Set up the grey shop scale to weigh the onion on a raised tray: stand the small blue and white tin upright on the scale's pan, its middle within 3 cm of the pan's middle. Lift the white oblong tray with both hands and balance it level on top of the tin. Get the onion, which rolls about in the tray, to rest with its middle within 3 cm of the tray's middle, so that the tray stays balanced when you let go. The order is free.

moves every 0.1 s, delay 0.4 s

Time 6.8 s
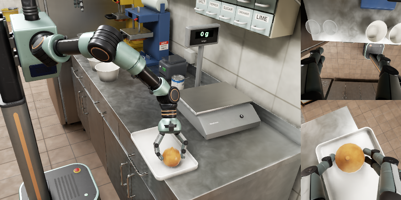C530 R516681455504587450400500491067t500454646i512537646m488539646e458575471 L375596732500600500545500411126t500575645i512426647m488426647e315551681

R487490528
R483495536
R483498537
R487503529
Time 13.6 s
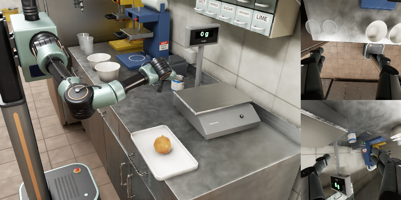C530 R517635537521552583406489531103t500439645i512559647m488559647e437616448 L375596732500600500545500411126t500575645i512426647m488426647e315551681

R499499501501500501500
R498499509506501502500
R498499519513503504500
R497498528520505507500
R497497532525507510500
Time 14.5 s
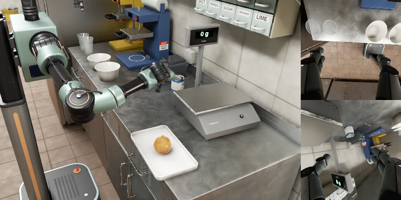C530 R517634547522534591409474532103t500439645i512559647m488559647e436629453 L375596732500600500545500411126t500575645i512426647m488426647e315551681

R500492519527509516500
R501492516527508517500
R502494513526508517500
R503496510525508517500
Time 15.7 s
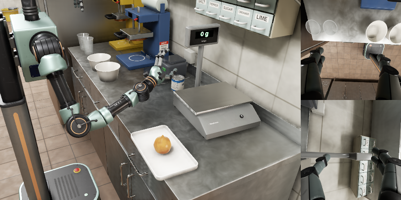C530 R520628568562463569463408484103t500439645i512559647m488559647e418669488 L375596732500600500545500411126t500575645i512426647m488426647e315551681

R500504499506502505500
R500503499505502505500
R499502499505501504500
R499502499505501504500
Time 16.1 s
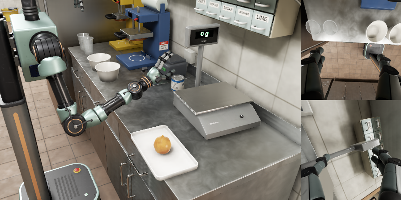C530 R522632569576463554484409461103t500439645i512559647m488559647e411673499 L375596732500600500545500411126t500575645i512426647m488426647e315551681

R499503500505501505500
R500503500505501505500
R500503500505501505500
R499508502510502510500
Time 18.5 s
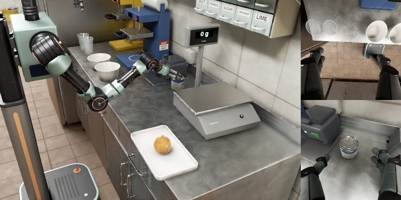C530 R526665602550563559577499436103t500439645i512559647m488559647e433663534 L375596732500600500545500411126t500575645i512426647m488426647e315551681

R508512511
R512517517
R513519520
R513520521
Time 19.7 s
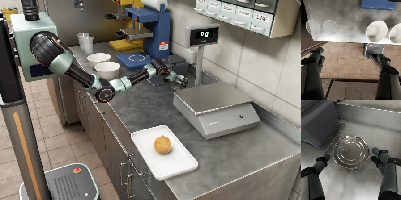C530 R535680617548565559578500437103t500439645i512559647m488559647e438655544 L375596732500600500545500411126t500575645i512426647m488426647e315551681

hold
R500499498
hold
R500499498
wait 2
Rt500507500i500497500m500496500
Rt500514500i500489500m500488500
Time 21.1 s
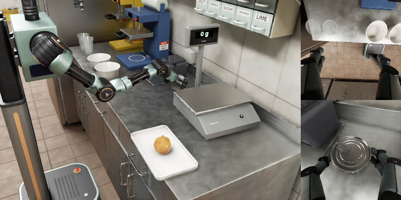C530 R535680617548565559577500437081t500452645i512550647m488549647e438655543 L375596732500600500545500411126t500575645i512426647m488426647e315551681

Rt500502500m500497500
Rt500514499i500490498m500489498
Rt500524496i500480496m500478496
Rt500528495i500478495m500476495
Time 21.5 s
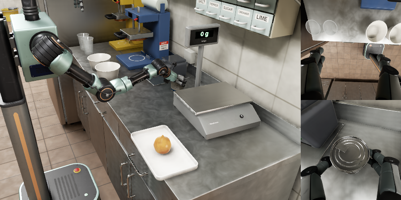C530 R535680617549565559577500437069t500453646i512539647m488540647e438655543 L375596732500600500545500411126t500575645i512426647m488426647e315551681

R499497498t500530494i500475495m500474495
R498489497t500530494
R496478494
R490468485501501500500
R482464474500502500500
R476464466500502500500
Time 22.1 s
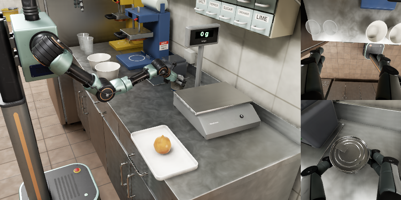C530 R535680617548565559577500437066t500455645i512538646m488539646e438655543 L375596732500600500545500411126t500575645i512426647m488426647e315551681

R475463464501502500500
R475464463501502500500
R477464462500503500500
R483466460500503500500
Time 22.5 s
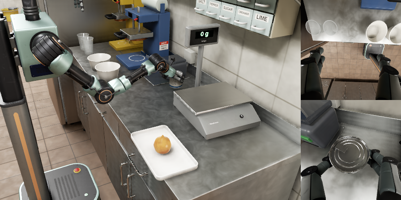C530 R530668609549565558576500435066t500455645i512537646m488539646e435660539 L375596733500600500545500411126t500575645i512426647m488426647e315551681

R491467457500503500500
R504471455500503500500
R517476454500503500500
R529485458
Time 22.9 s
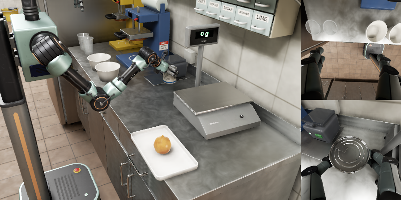C530 R520653594552565556574500432066t500455645i512537646m488539646e434663530 L375596732500600500545500411126t500575645i512426647m488426647e315551681

R538492463500502500500
R544496467500502500500
R545499470500502500500
R545500471500503500500
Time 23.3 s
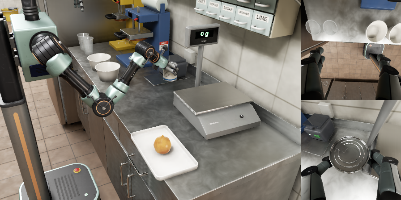C530 R524643576554565554571500429066t500455645i512537646m488539646e444658511 L375596732500600500545500411126t500575645i512426647m488426647e315551681

R546501471
R545501472500502499500
R545501472500502499500
R540505475500502499500
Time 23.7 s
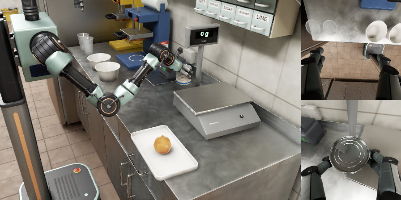C530 R543643563555565553569500428066t500455645i512537646m488539646e453649502 L375596732500600500545500411126t500575645i512426647m488426647e315551681

R533510479500502499500
R518515488
R505515496
R498510499
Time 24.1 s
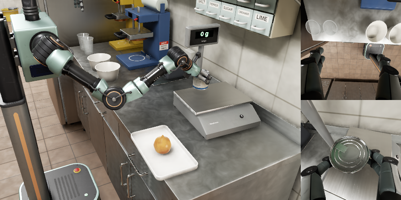C530 R562644552556565551567501426066t500455645i512537646m488539646e460639502 L375596732500600500545500411126t500575645i512426647m488426647e315551681

R498502500
hold
hold
hold
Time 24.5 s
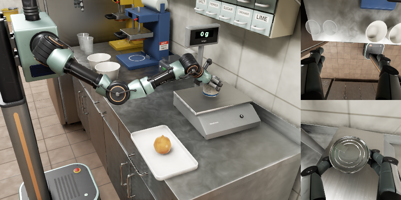C530 R569651547557565550566500425066t500455645i512537646m488539646e461638503 L375596732500600500545500411126t500575645i512426647m488426647e315551681

hold
R498497499
R497496500
hold
hold
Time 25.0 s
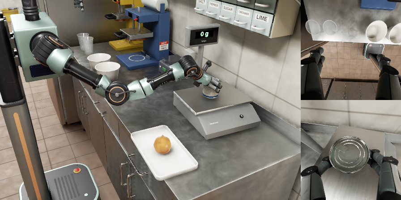C530 R569652548557565550566500425066t500455645i512537646m488539646e461638503 L375596732500600500545500411126t500575645i512426647m488426647e315551681

hold
R499499499
R498500499
R498501499
R498502499
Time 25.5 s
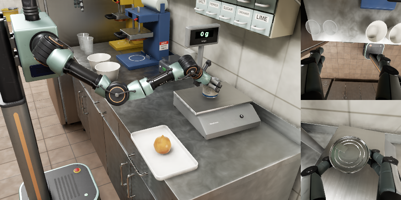C530 R569651548557565550566500425066t500455645i512537646m488539646e461638503 L375596732500600500545500411126t500575645i512426647m488426647e315551681

R499502499
R499503499
R498503499
R498504499
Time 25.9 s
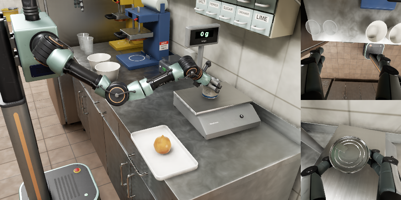C530 R569653548557565550566500425066t500455645i512537646m488539646e461638503 L375596732500600500545500411126t500575645i512426647m488426647e315551681

R499498499
R499497499
hold
hold
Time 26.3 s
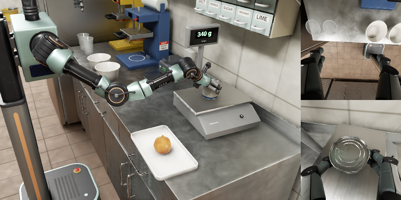C530 R569654548558564550566500425066t500455645i512537647m488539646e461639503 L375596732500600500545500411126t500575645i512426647m488426647e315551681

R498498499
hold
R498499499t500519498i500485498m500485498
Rt500503500i500497500m500497500
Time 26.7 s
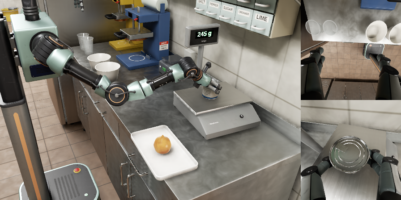C530 R569654548557565550566500425066t500455645i512537647m488539646e461639503 L375596732500600500545500411126t500575645i512426647m488426647e315551681

Rt500499500i500501500m500501500
Rt500498500i500502500m500502500
Rt500497500i500503500m500503500
Rt500494500i500508500m500508500
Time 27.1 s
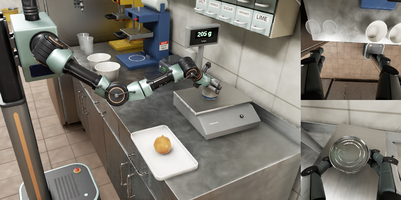C530 R569654548557565550566500425067t500455645i512538647m488539646e461639503 L375596732500600500545500411126t500575645i512426647m488426647e315551681

Rt500487500i500517500m500516500
Rt500491500i500515500m500513500
Rt500496500i500509500
Ri500503499
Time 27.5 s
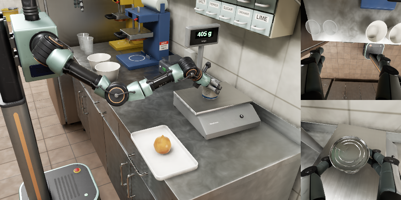C530 R569653548557565550566500425075t500451645i512542647m488543646e461639503 L375596732500600500545500411126t500575645i512426647m488426647e315551681

hold
hold
R497496498
R492491494
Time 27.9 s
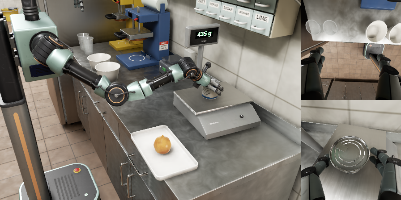C530 R569654548557565550566500425096t500443646i512556647m488555647e461639503 L375596732500600500545500411126t500575645i512426647m488426647e315551681

R487485488
R482479483
R479477481
R480478482
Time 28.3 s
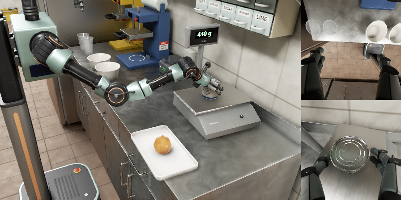C530 R568652547557565550566500425095t500443646i512556646m488556647e460639502 L375596732500600500545500411126t500575645i512426647m488426647e315551681

R485482487
R492491493
R497497498
hold
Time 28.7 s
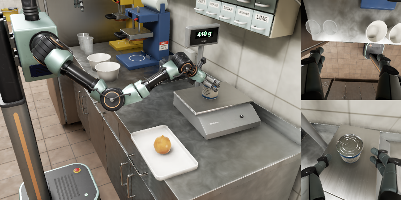C530 R560643540558565550566500425095t500443646i512556646m488556647e457640491 L375596732500600500545500411126t500575645i512426647m488426647e315551681

hold
hold
hold
hold
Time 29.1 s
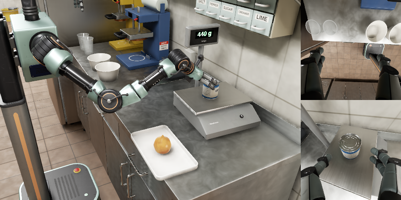C530 R558641538557565550566500425095t500443646i512556646m488556647e457639489 L375596732500600500545500411126t500575645i512426647m488426647e315551681

R499500498
hold
hold
hold
R498503487500500502500t500508500i500493500m500493500
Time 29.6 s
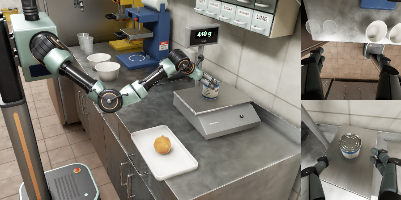C530 R558641538557565550566500425095t500443646i512556646m488556647e456639489 L375596732500600500545500411126t500575645i512426647m488426647e315551681

R497508474500500505500t500513500i500487500m500488500
R495512460501500506500i500487500m500488500
R494514452501500507500i500487500m500488500
R493516446501501507500t500503500i500488500m500488500
R492516446501501506500t500503500i500488500m500488500
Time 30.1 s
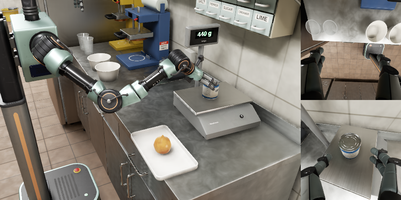C530 R558643535556566550566501425089t500447646i512553646m488553647e456638485 L375596732500600500545500411126t500575645i512426647m488426647e315551681

R492517445501502505500t500505500i500488500m500488500
R492516444501502504500t500509500i500488500m500488500
R491516445501503503500t500512500i500488500m500488500
R490516444501504503500t500512500i500495500m500495500
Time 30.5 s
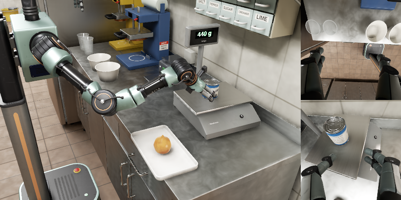C530 R556649515550570551565509424065t500456646i512537646m488538647e451633471 L375596732500600500545500411126t500575645i512426647m488426647e315551681

R488517445500505503500t500512500i500495500m500495500
R487517447499505503500t500503500i500499500m500499500
R485517449499506504500t500507498i500493498m500492498
R483518449499507505500t500504500i500498500m500498500
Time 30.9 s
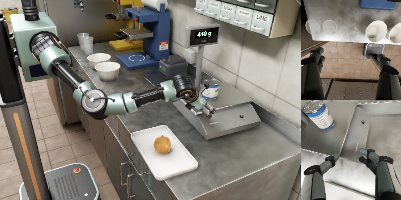C530 R552657492548572550561513422041t500466646i512524646m488524647e445627460 L375596732500600500545500411126t500575645i512426647m488426647e315551681

R479519451498507506500t500507498i500496499m500496499
R476521452497506507500t500514495i500491497m500491497
R474521458498506509500t500501500i500500501m500499500
R473521464499506510500t500506499i500496499m500495499
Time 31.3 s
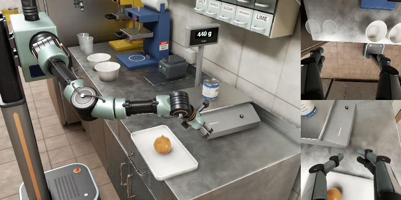C530 R547664469548575546554516417028t500475645i512520646m488520646e440620452 L375596732500600500545500411126t500575645i512426647m488426647e315551681

R475518473499505509500t500494503i500506502m500506502
R480513481499503507500
R488506490
Rt500498501
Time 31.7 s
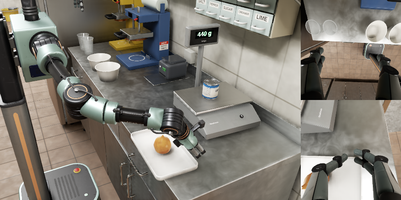C530 R537674450543581539544519412015t500483643i512515645m488515645e436616448 L375596732500600500545500411126t500575645i512426647m488426647e315551681

hold
hold
hold
hold
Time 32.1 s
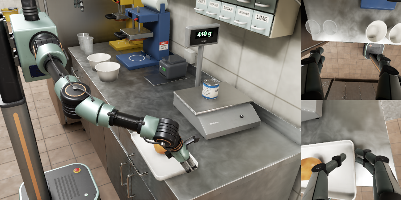C530 R531679443538585537539522411023t500479645i512519646m488520646e435614446 L375596732500600500545500411126t500575645i512426647m488426647e315551681

R499499501
R498500502
hold
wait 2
R500499499
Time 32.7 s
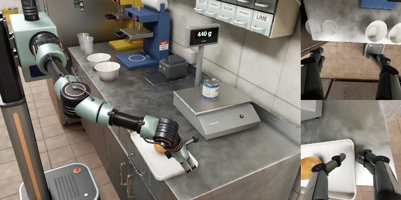C530 R531679443537585537539522411024t500479645i512520646m488520646e434614446 L375596732500600500545500411126t500575645i512426647m488426647e315551681

R500502498
R500504498
R500505499
R499505500
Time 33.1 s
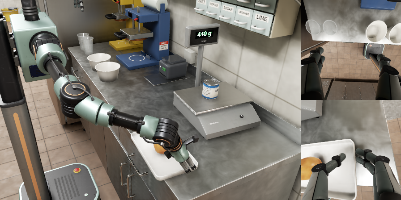C530 R531679443537585537539522411024t500479645i512520646m488520646e435614446 L375596732500600500545500411126t500575645i512426647m488426647e315551681

R499505500
R499504500
R499505500
R499505500
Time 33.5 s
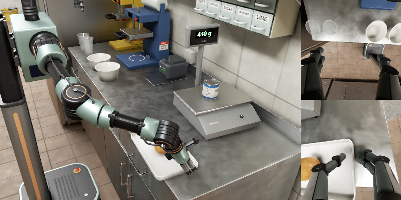C530 R531681443537585537539522411024t500479645i512520646m488520646e435618448 L375596732500600500545500411126t500575645i512426647m488426647e315551681

R499505500
R499504500
R498505500
R499504500
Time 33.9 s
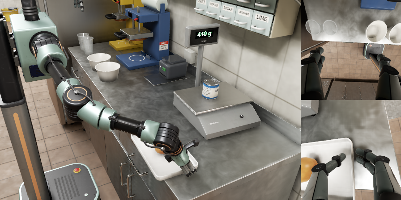C530 R531684443537585537539522411024t500479645i512520646m488520646e436620449 L375596732500600500545500411126t500575645i512426647m488426647e315551681

R499504500
R499505500
R499499500m500501501
hold
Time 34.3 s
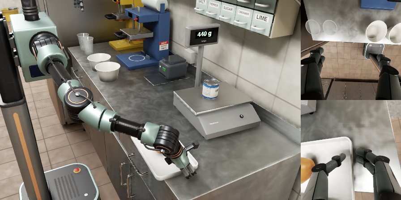C530 R531686443537585537539522411024t500479645i512520646m488520646e437621450 L375596732500600500545500411126t500575645i512426647m488426647e315551681

Rm500502502
Rm500501501
Rm500502501
hold
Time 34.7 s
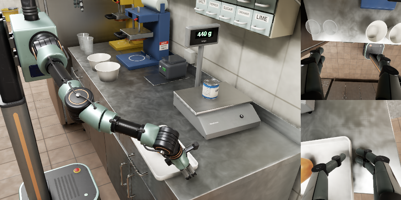C530 R531686443538585537539521411024t500479645i512520646m488519646e437622450 L375596732500600500545500411126t500575645i512426647m488426647e315551681

hold
L499501499
L499505497498499499500
Rm500502501 L498511495496498499500
Rm500503501 L498517493495497499500
L499523491493497498500
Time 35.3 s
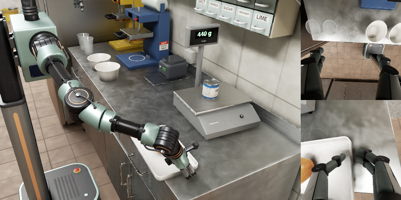C530 R531686443537585537539522411024t500479645i512520646m488519647e437622450 L375596732500600500545500411126t500575645i512426647m488426647e315551681

L501527487492496498500
L503530483491496498500
L505533479490496498500
Rm500503501 L507533476489497498500
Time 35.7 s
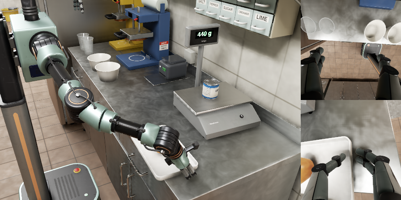C530 R531686443537585537539522411024t500479645i512520646m488519647e437622450 L374601730502600494548494413126t500575645i512426647m488426647e312557684

R499500500 L510534472488497498500
L513531470489497498500
L516528467490498498500
R499500500 L517525465490499498500e505544507
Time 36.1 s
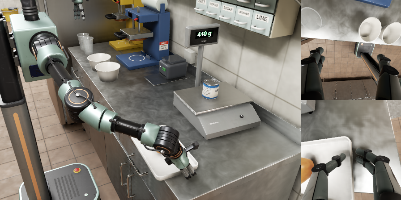C530 R531686443537585537539522411024t500479645i512520646m488520647e437622450 L377615722506598481553481417126t500575645i512426647m488426647e308572689

L518521465490500498500e507546506
L519518465491500497500e511544504
L518513466493500498500
L516510468494500498500
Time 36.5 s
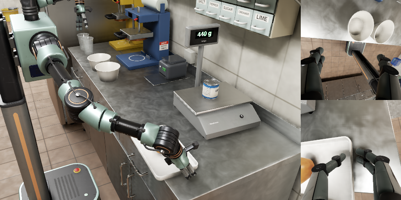C530 R531686443537585537539522411024t500479645i512520646m488520647e437622450 L383628709509594466554467423126t500575645i512426647m488426647e309591693

L515506472495501498500
L512505476496501498500
L510503482497500498500
L506501487498500499500
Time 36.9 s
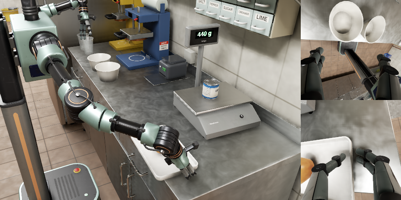C530 R531686443538585537539522411024t500479645i512520646m488520647e437621450 L391635694512589455553456428126t500575645i512426647m488426647e313607694

L503500492
hold
L499499499499500500500
Rm500502500
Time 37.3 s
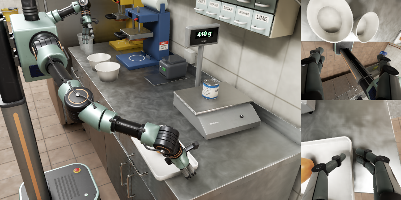C530 R531686443537585537539522411024t500479645i512520646m488520647e437621450 L397637685514586451552451430126t500575645i512426647m488426647e317616694

hold
hold
Rm500502501
L498499499
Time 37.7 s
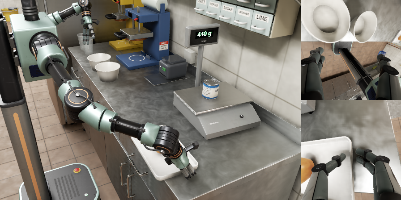C530 R531686443537585537539522411024t500479645i512520646m488520647e437621450 L397637684513585450552451430126t500575645i512426647m488426647e318617694

hold
L498499499
hold
hold
hold
